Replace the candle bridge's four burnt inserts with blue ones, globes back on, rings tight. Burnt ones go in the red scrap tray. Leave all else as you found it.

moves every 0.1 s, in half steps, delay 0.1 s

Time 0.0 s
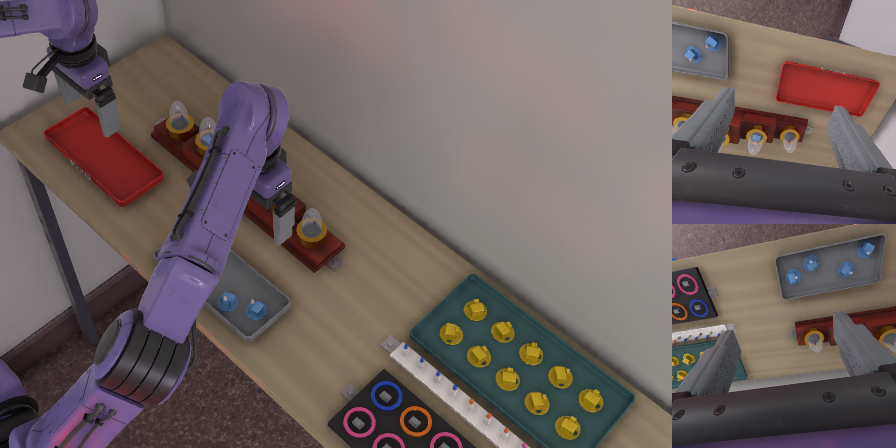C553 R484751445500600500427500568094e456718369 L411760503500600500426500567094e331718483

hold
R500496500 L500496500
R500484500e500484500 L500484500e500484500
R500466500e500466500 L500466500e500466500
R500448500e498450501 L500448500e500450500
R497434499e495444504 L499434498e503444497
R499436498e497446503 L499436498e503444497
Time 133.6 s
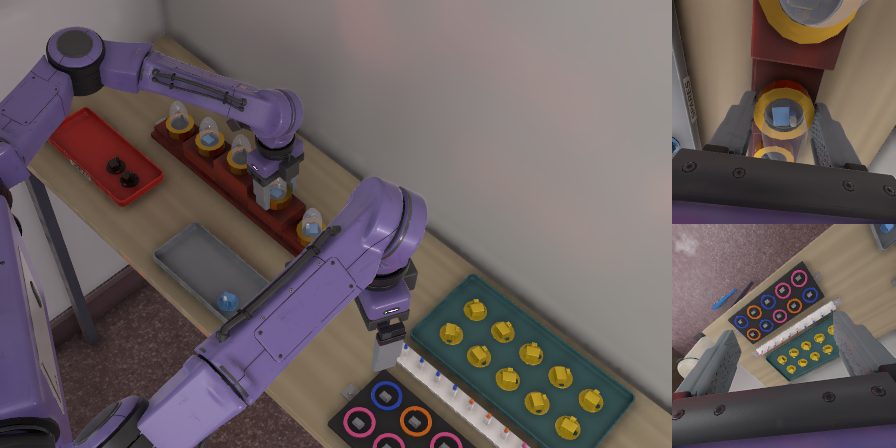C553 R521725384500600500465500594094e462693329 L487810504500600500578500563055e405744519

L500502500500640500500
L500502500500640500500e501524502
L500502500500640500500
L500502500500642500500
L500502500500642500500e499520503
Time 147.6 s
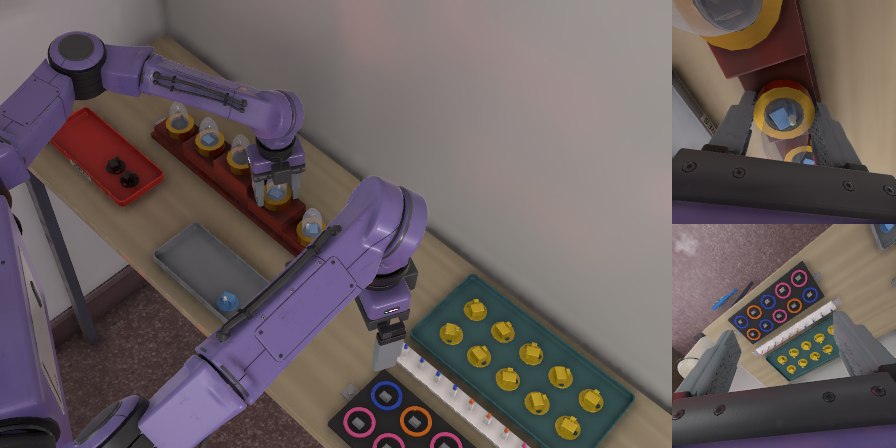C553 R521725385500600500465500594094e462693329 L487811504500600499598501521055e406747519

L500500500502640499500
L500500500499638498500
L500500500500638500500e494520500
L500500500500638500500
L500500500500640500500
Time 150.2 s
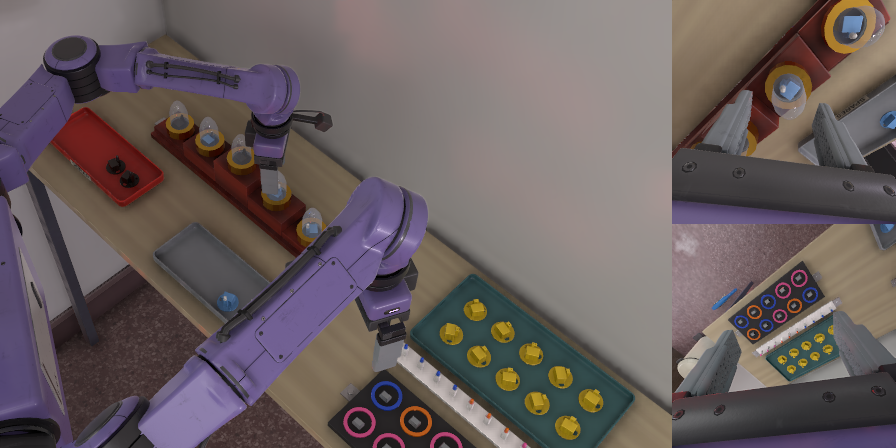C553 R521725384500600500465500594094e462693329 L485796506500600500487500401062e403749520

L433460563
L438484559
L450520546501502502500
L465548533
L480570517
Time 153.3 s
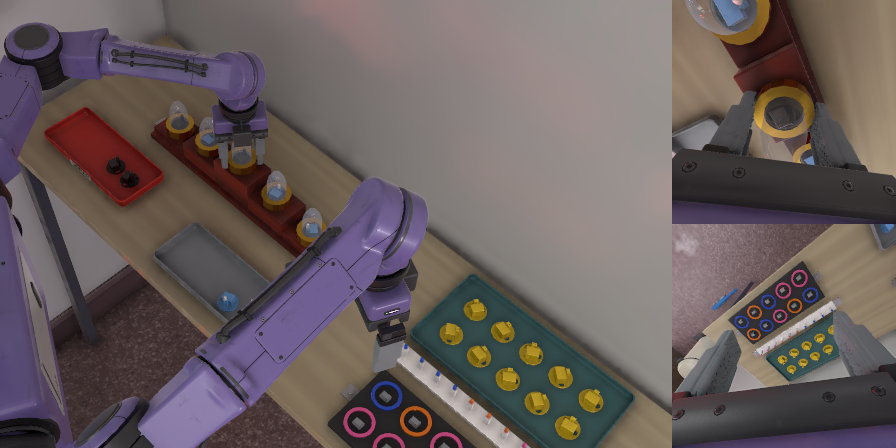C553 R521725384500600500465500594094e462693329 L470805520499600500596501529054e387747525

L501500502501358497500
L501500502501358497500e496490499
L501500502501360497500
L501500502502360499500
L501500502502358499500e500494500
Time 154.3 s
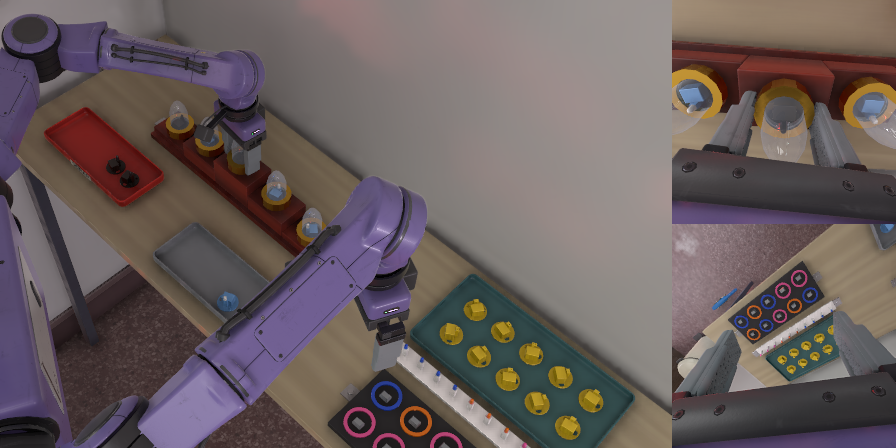C553 R521725384500600500465500594094e462692329 L471804520500600499428500570054e387742524

L500500500500368500500
L500500500500382500500
L500500500500412500500
L500500500500450500500
hold
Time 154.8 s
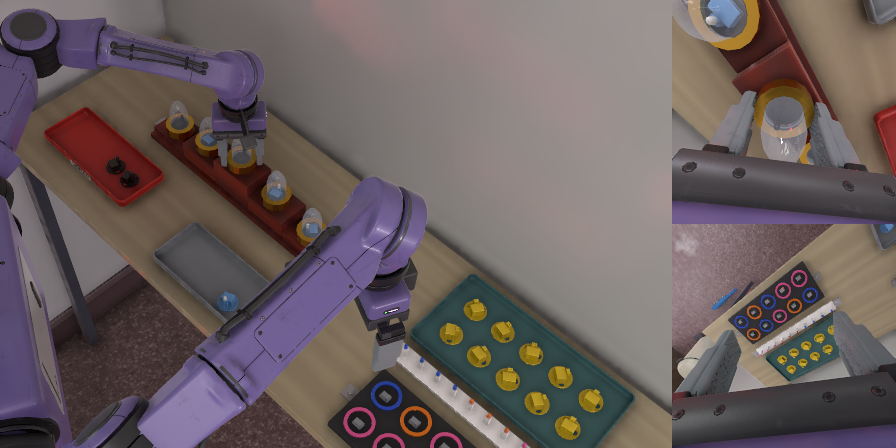C553 R521725384500600500465500594094e462693329 L470804520500600500401500486054e387740524

hold
hold
L500500500500500500510
L500500500500500500507
hold
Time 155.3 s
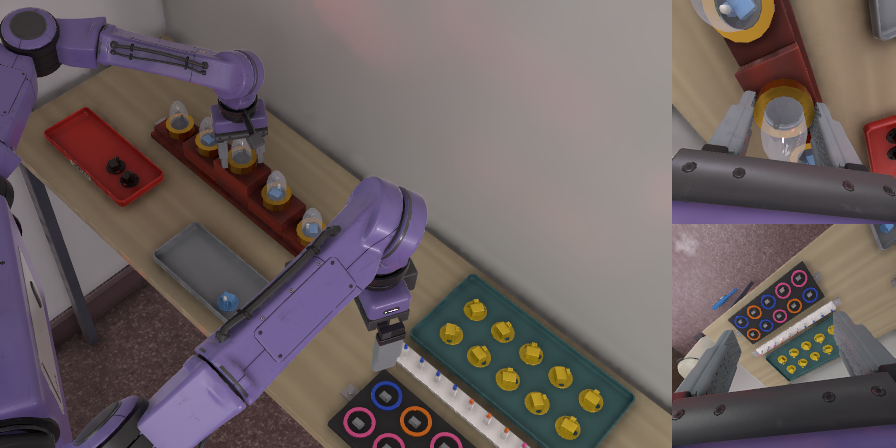C553 R521725384500600500465500594094e462693329 L470804520500600500403500477065e387739524

L500500500
L500500500500504500500
L500500500500530500500
L500500500500562500500e501512502
L500500500501596502500
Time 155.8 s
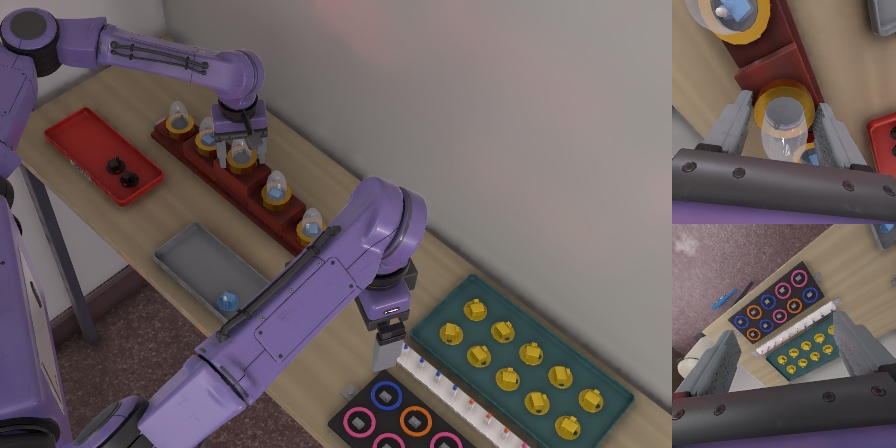C553 R521725384500600500465500594094e462693329 L471804520500600500401500486062e387739524

L500500500501620502500
L500500500502634499500e499516503
L500500500500640500500
L500500500500640500500
L500500500500640500500e501516502
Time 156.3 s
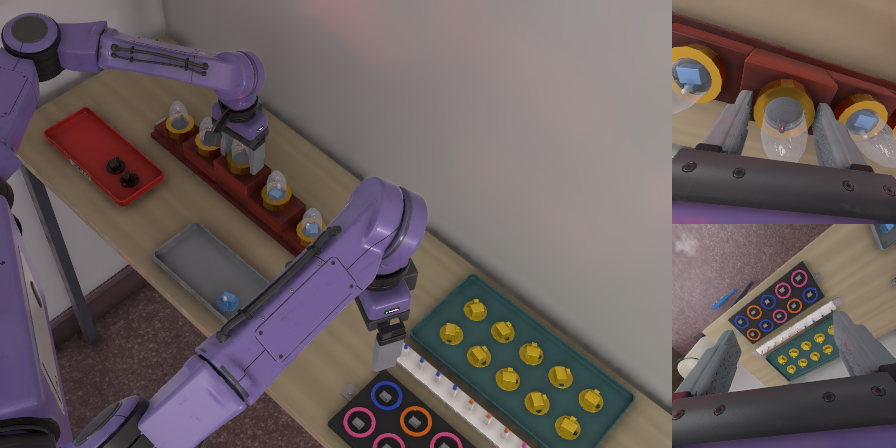C553 R521725384500600500465500594094e462693329 L471805520500600500427500569062e387742524

L500500500500642500500
L499500498500642500500
L500500500500642500500
L500500500500640500500e503514501
L500500500500640500500
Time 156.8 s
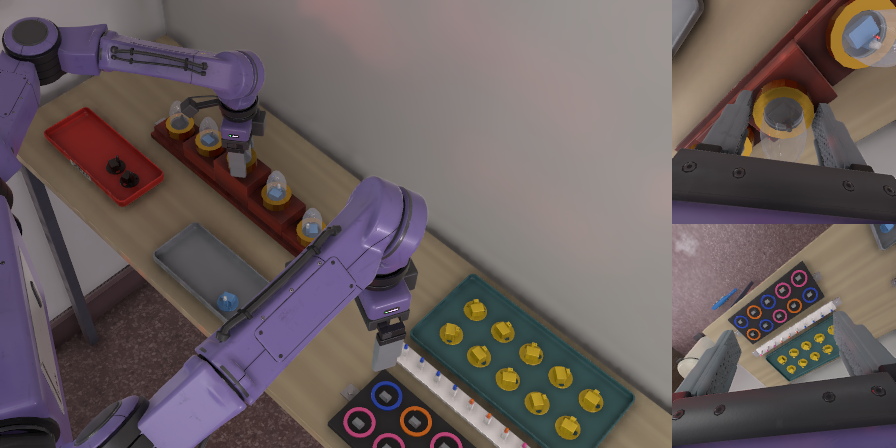C553 R521725384500600500465500594094e462693329 L471805520500600500522500597062e387745524

L500500500502640499500
L500500500502642499500
L500500500502642499500e498512501
L499500498500642500500
L500500500501640502500
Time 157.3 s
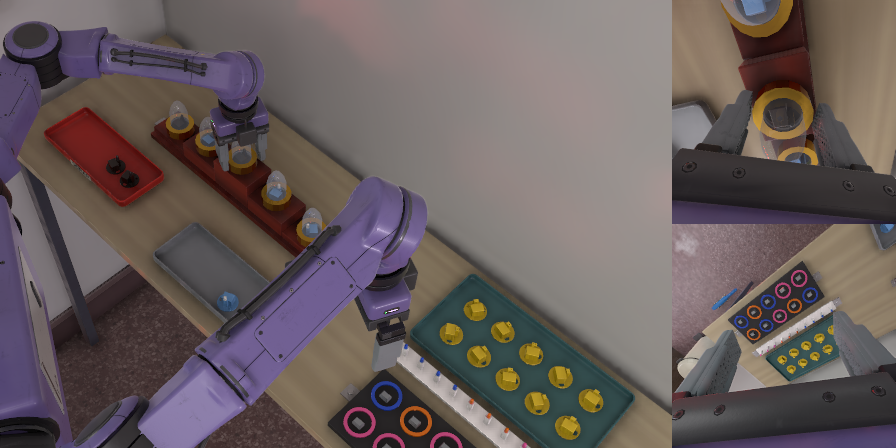C553 R521725384500600500465500594094e462693329 L471805520500600500595500530062e387747525

L500500500501640502500e503514501
L500500500500640500500
L500500500500640500500
L498500501500642500500
Re500500500 L500498500500642500500e498514501
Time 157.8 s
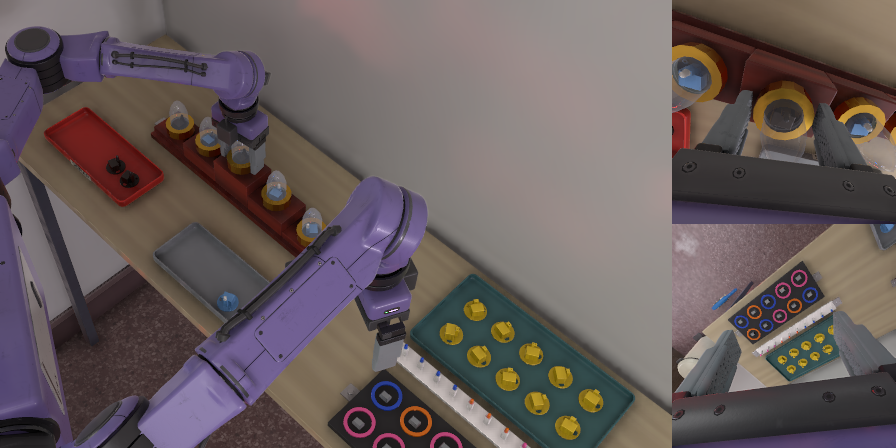C553 R521725384500600500465500594094e462693329 L471805520500600500575500434062e387750525

L499500498500638500500
L500500500500624500500
L500500500500604500500
L500500500500568500500
hold
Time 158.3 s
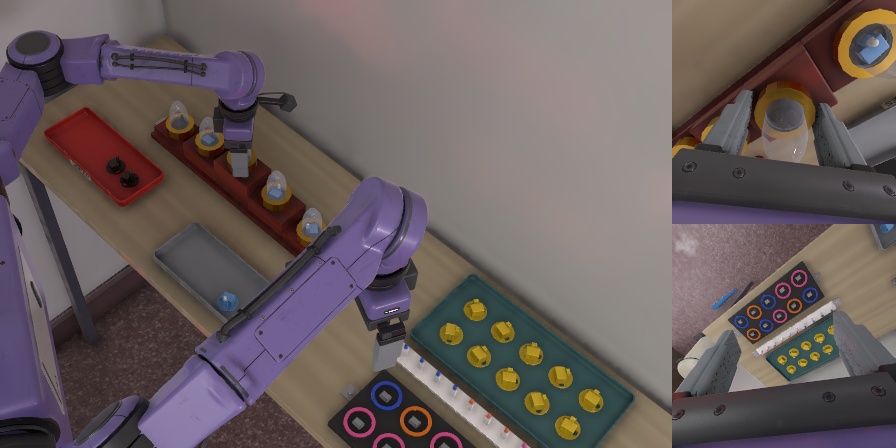C553 R521725384500600500465500594094e462693329 L471805520500600500493500400062e387752525

hold
L500498500500502500460
L500498500500500500460
L500498500500500500460
L500498500500500500490
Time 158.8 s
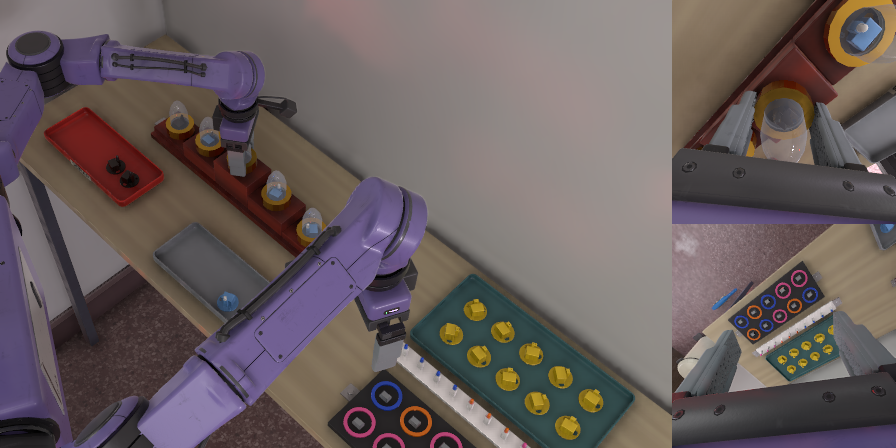C553 R521725384500600500465500594094e462693329 L471805520500600500484500401054e387752525

L500498500500494500490
L500498500500470500490
L500498500500438500500e499500498
L500498500500402500500
L500498500500378500500
L500498500500366500500
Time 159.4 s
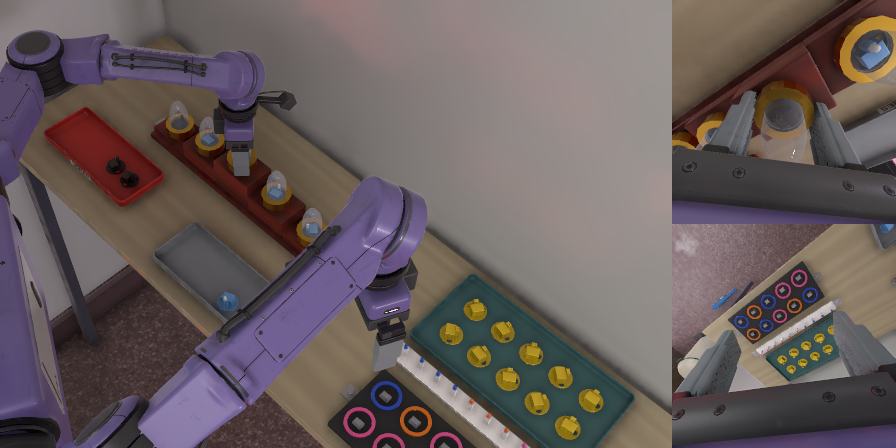C553 R521725384500600500465500594094e462693329 L471805520500600500513500401054e387752525

L500498500500362500500e498492501
L500498500500360500500
L500498500500358500500
L500498500500358500500
L500498500500358500500e500490500
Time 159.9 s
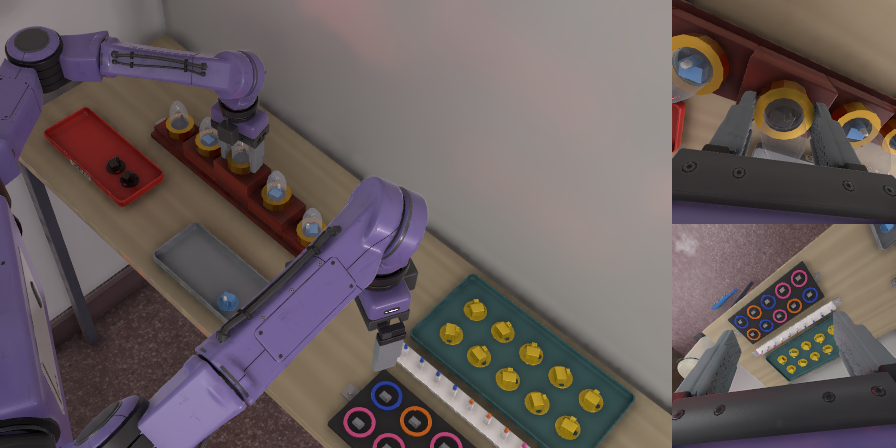C553 R521725384500600500465500594094e462693329 L471805520500600500591500458054e387749525

L500498500500360500500
L500498500500360500500
L500498500500360500500
L500498500500358500500e502492499
L500498500500358500500
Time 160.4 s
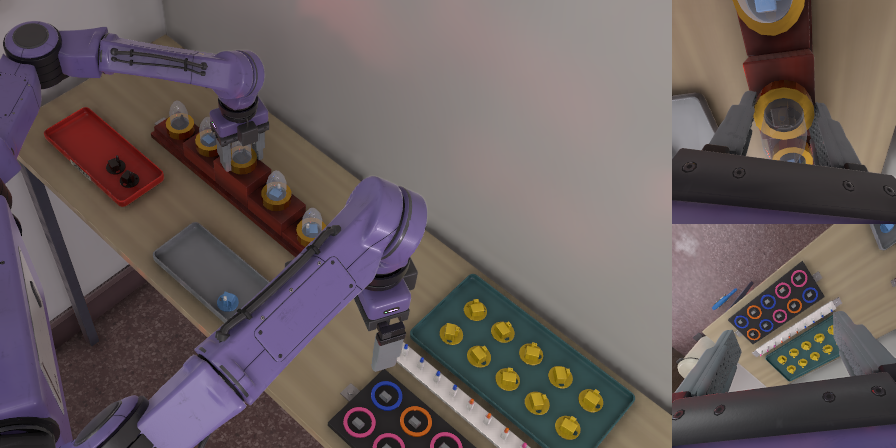C553 R521725384500600500465500594094e462693329 L470804520500600500582500557054e387746525

L500498500500358500500
L500498500500360500500
L502498499500360500500e504490499
L503498501500358500500
L501500502500358500500
